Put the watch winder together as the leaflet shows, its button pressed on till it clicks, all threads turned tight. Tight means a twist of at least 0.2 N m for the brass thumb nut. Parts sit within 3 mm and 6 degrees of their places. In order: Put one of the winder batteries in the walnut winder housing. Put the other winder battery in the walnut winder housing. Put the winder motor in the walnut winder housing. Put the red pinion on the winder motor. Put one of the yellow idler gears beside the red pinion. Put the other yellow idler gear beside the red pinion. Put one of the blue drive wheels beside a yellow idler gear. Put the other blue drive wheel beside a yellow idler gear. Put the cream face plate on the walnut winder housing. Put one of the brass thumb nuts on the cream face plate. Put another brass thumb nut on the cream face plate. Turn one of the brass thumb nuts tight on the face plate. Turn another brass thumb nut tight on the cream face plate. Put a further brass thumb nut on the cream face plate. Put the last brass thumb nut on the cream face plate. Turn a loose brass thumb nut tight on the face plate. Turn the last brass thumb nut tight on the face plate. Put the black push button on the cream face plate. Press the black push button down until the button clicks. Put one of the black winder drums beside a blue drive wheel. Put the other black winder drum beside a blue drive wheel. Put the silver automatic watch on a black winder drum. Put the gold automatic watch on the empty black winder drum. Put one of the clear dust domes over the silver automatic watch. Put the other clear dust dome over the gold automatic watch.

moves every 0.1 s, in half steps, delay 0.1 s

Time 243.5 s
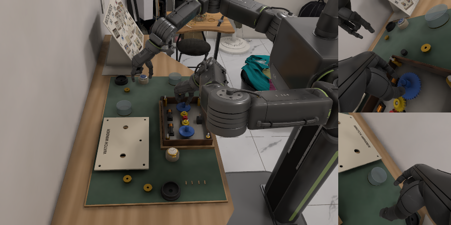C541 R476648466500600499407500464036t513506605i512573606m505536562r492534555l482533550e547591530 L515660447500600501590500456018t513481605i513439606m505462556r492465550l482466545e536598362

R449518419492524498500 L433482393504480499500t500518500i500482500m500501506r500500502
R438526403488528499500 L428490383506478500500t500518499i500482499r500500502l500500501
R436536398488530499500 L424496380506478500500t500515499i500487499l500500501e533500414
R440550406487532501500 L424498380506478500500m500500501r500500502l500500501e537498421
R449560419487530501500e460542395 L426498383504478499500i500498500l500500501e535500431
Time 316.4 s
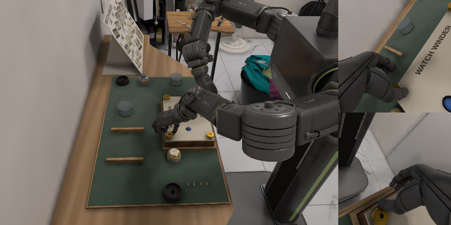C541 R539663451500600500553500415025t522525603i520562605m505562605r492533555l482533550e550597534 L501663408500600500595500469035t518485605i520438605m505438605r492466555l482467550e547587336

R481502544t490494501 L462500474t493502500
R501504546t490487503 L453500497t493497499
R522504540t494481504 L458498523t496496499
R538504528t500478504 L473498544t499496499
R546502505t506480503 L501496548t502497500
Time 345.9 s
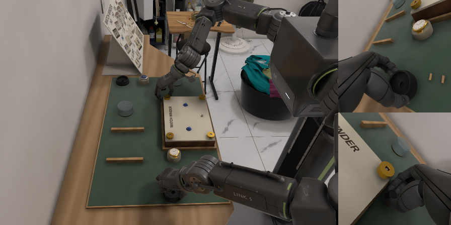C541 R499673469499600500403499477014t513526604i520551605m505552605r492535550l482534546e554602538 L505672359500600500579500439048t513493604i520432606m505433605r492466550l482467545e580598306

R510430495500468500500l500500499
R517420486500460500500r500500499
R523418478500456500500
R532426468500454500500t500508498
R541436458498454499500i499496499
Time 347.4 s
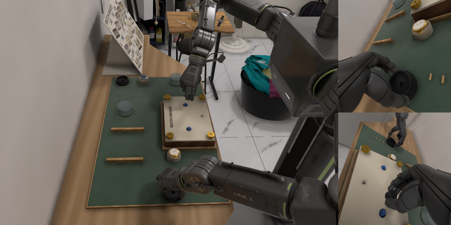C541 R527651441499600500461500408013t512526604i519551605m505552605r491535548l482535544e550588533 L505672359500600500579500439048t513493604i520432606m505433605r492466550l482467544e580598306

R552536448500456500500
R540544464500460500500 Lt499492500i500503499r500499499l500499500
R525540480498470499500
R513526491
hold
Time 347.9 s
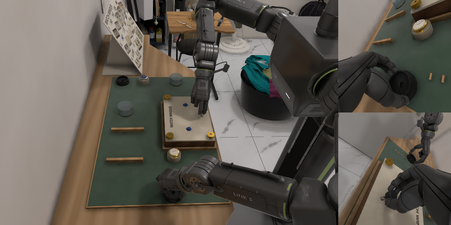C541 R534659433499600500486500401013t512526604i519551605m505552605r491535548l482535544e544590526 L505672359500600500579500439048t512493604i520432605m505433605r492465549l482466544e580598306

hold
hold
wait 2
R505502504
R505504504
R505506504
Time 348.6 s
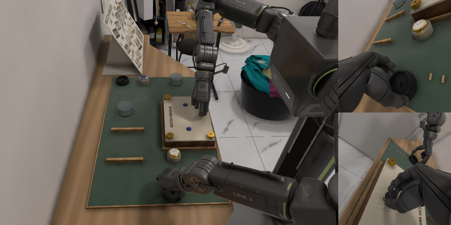C541 R534660433499600500486500401013t512526604i519551605m505552605r491535548l482535544e544591526 L505672359500600500579500439048t512493604i520432605m505433605r492465549l482466544e580598306

R504508501
R502508501
R502510501
R501510502 Lt501492500r500499499l500499499
R501510502
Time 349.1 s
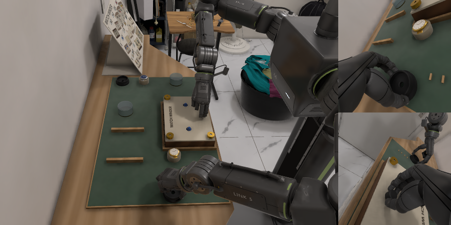C541 R534662433499600500486500401013t512526604i519551605m505552605r491535548l482535544e544592526 L505672359500600500579500439048t512493604i520432605m505433605r492465549l482466544e580598306

R502508501
R502508501
hold
hold
hold
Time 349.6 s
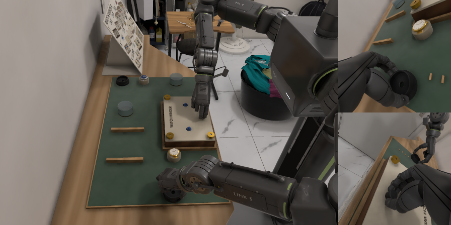C541 R534663433499600500486500401013t512526604i519551605m505552605r491535548l482535544e544593526 L506672359500600500579500439048t512493605i520432605m505433605r492465548l482465543e580598306

R502500501t500504499i500498499m500498499
Rt500501500i500500501m500500501
R502498501t500499500i500501500m500501500
R501496502t500499500i500502500m500502500
R500488500504500499500t500498500i500503500m500503500
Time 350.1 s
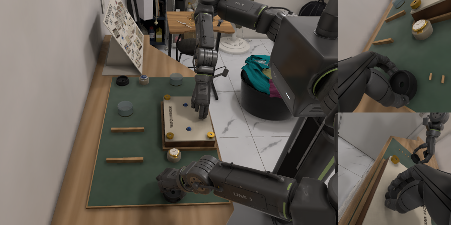C541 R534663433499600500486500401016t512524605i520552606m505553606r491535548l482535544e544593526 L505672359500600500579500439048t512493605i520432605m505433605r492465548l482465543e580598306

R500480500507500498500t500498500i500503500
R499472498509500498500m500502500
R499472498508500500500i500502500r500499502l500499501
R498480499506500500500r501498503l500500503
Rr500499505l500499504
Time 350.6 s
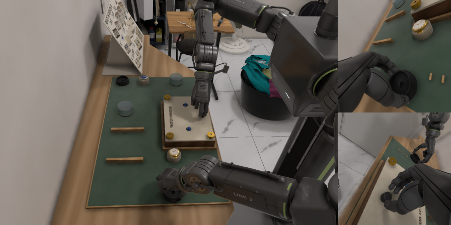C541 R534658433500600505486505401021t512522605i520556606m505556606r492534550l482534545e543589524 L505672359500600500579500439048t512493605i520432605m505433605r492465548l482465543e580598306

Rr500500504
hold
Rr500500502l500500501
R504498501r500500502l500500501
Rt500505500i500494500m500494500l501499502
hold
Rt500505500i500493500m500494500
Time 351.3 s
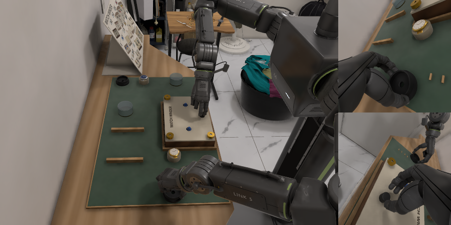C541 R534658433500600506486506401017t512524605i520553606m505553606r492534555l482533550e543589524 L505672359500600500579500439048t512493605i520432605m505433605r492465548l482465543e580598306

Rt500505500i500493500m500494500
Rt500505500i500493500m500494500
Rt500505500i500493499m500494499
Rt500505500m500495499
Rt500505500
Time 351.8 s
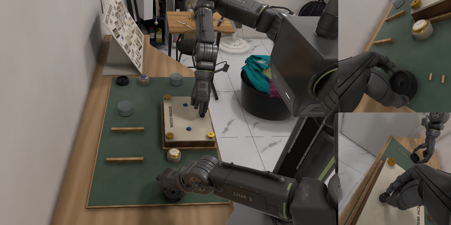C541 R534658433500600506486506401000t512532605i520543606m505544605r492534556l482533550e543589524 L505672359500600500579500439048t512493605i520432605m505433605r492465548l482465543e580598306

Rt500502500m500499500
R504502501t501505498i499497499m500498499r500500498l500500499
R504506501t501505498m500497499l500500498
R504508501r500500497
R503510503l500500498e499500498
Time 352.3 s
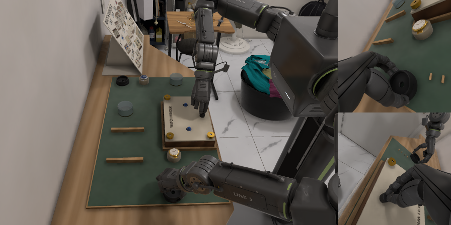C541 R534658433501600506486506401000t513535604i520541605m505542605r492534554l482533549e543589524 L505672359500600500579500439048t512493605i520432605m505433605r492465548l482465543e580598306

R503512503r500500498
R501514502r500501498l500501499
R501518502l500501499
R501522502
R501524502
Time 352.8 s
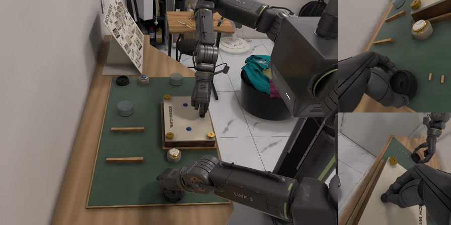C541 R534660433500600505486505401000t512533604i519540604m505540604r492534551l482534547e543589523 L506672359500600500579500439048t512493605i520432605m505433605r492465548l482465543e580598306

R501524502
hold
R501524504
hold
L499498502
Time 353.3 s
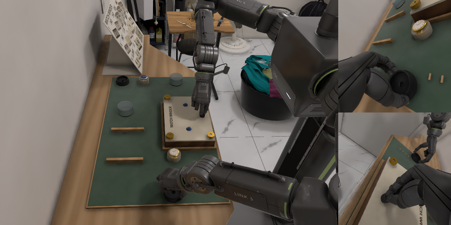C541 R534660433500600506486506401000t512533604i519539604m505540604r492535551l482534546e542589523 L506672359500600500579500439048t512493605i520432605m505433605r492465548l482465543e579598307

hold
R501522504i500501501m500501500
R501504504t501497500i502509502m501509502r500500501l501500501
R495484509500502500500t500481502i503524504m501522503r500500502l500500501
R468474530498514499500t501470501i502533502m501530502r500501503
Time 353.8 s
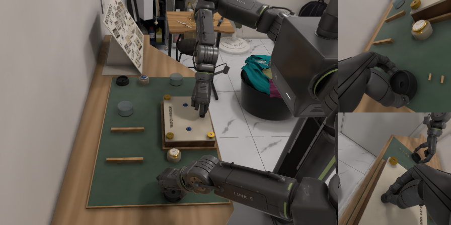C541 R534659433501600506486506401005t512529605i520544605m506548605r492534552l482534547e543589524 L505672359500600500579500439048t512493605i520432605m505433605r492465548l482465543e579598307

R438470555498526501500t500473499i501529500m500530499r500500502l500500501
R413476577498538501500t500484498i498518497m499518498r500500502l500500501e541490551
R400486588498542501500m499508499l500500501
R392494594499544502500l500500501
R387496594499546502500i500501500r500499501
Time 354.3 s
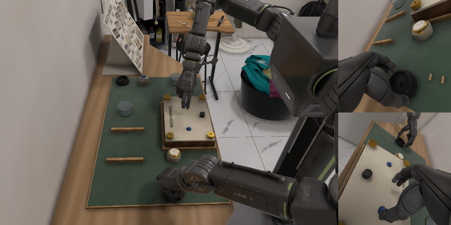C541 R517655448501600504463504407062t512502604i520576605m505577605r492535555l482534549e551588534 L506672360500600500579500439048t513493605i520432605m505433605r492465548l482465543e580598306

R387498594499546504500
R387498594499546504500
R389498595499546504500l501499501e511502512
R389498595499546502500
R388498593499544502500
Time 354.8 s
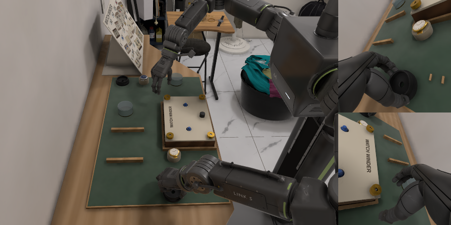C541 R493655467501600502434503425062t512502604i520576605m505577605r492534556l482533550e555590538 L505672360500600500579500439048t513493605i520432605m505433605r492465548l482465543e580597306

R388498593499544502500
R388500593499546504500
R390498593501546504500
R390502593501546504500e468508468
R390508591499546504500
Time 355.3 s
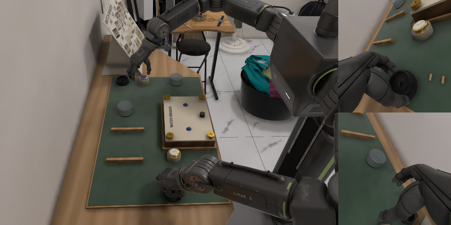C541 R470655487501600501414502450062t512502604i520576605m505577605r492534556l482533550e551592535 L505672360500600500579500439048t513493605i520432605m505433605r492465548l482465543e580598306

R396524585499544504500
R407542575499542504500
R434554554501536502500
R461556533501528502500
R483540514
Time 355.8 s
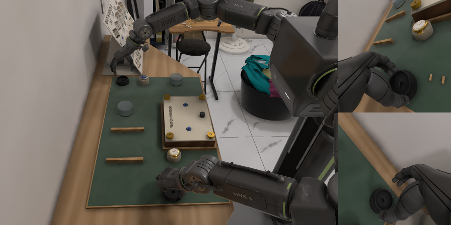C541 R452663501501600500403501475062t512502604i520576605m505577605r492534556l482533550e544598526 L505672360500600500579500439048t513493605i520432605m505433605r492465548l482465543e580598306

hold
hold
hold
hold
R501506498
R501514496
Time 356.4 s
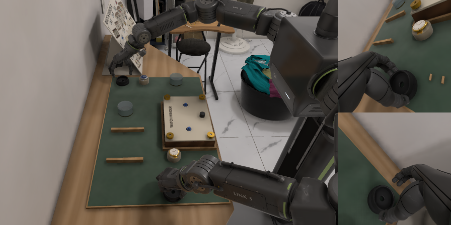C541 R451666502500600500402500478062t512502604i520576605m505577605r492534556l482533550e543600525 L505672360500600500579500439048t513493605i520432605m505433605r492465548l482465543e580598306

R501524496
R501528498
R502526501
R502520501
hold
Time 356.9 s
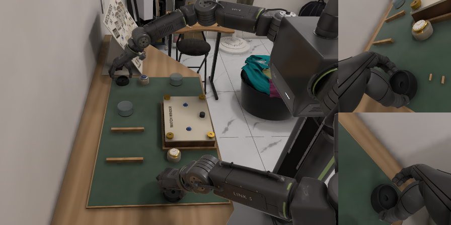C541 R451671502500600500402500478062t512502604i520576605m505577605r492534556l482533550e542603524 L505672360500600500579500439048t513493605i520432605m505433605r492465548l482465543e580598306

hold
hold
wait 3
R504498499
hold
hold
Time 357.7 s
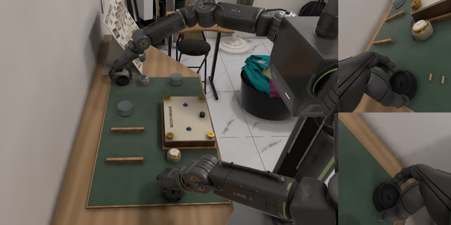C541 R451672501500600500402500478062t512502604i520576605m505577605r492534556l482533550e542603524 L505672360500600500579500439048t513493605i520432605m505433605r492465548l482465543e580598306

hold
Rt500504500i500496500m500497500
Rt500506500i500494500m500495500
Rt500506500i500494500m500495500
Rt500506500i500494500m500495500
Rt500505500i500495500m500495500
Rt500500501i500499500m500495500
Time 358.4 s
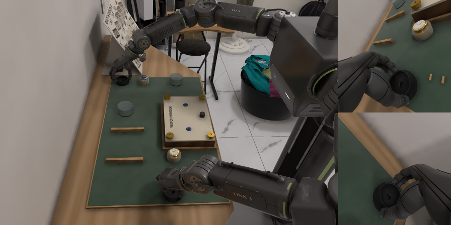C541 R451672501500600500402500478050t512508604i520570605m505571605r492534556l482533550e542603524 L505672360500600500579500439048t513493605i520432605m505433605r492465548l482465543e580598306

Rt500501500m500499500
Rt501507500i500498500m500499500r500500499
Rt501511499i500496500m500498499r500500497l500500498
Rt501509499
Ri499495500m500496499
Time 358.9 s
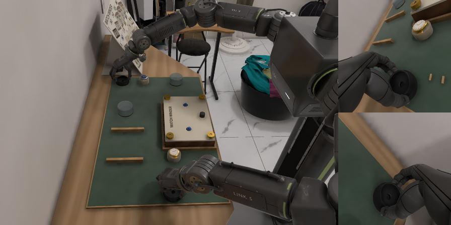C541 R451672501500600500402500478048t513509604i520569605m505570605r492534554l482533549e542603524 L505672360500600500579500439048t513493605i520432605m505433605r492465548l482465543e580598306

Rr500500498l500500498
Rr500500498
hold
Rt500508500r500500498l501501498
R502488501e495490494
R504468499500498500500
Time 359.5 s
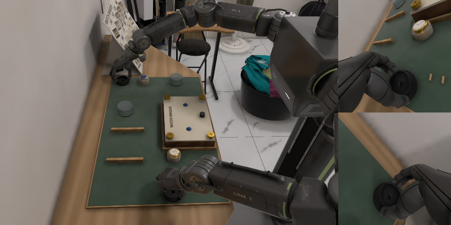C541 R451672502500600500402500478048t513509604i520569605m505570605r492533550l483534545e542603524 L505672360500600500579500439048t513493605i520432605m505433605r492465548l482465543e580598306

R510444493500494500500r500501499l500501499
R523420486500488500500
R544412469500484500500
R570420452500482500500i500496500r499501499
R592440435500480500500
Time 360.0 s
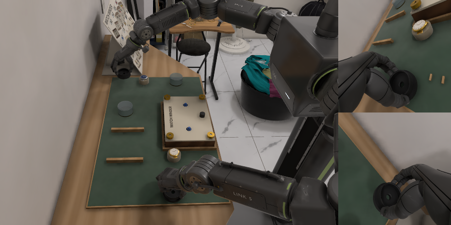C541 R457658497500600501404500471048t512509605i520569605m505570605r492535549l482535544e547594530 L505672360500600500579500439048t513493605i520432605m505433605r492465548l482465543e580598306

R603462426498478499500e542462541
R611482420498478499500e536470533
R613494418499478498500e528478525
R614498416499478498500
R614500416499478498500
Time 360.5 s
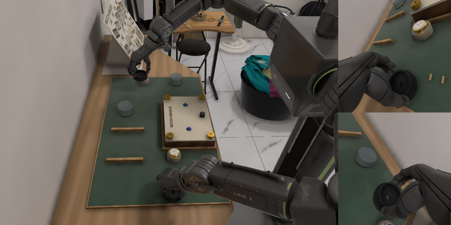C541 R478653481499600500410499456048t512509605i520569606m505570605r491535549l482535544e555587537 L505672360500600500579500439048t513493605i520432605m505433605r492465548l482465543e580597306

R614500416501478498500
R614500416500478500500
R613500418498478499500e502498501
R613502418499478498500e495494494
R611504420499478498500
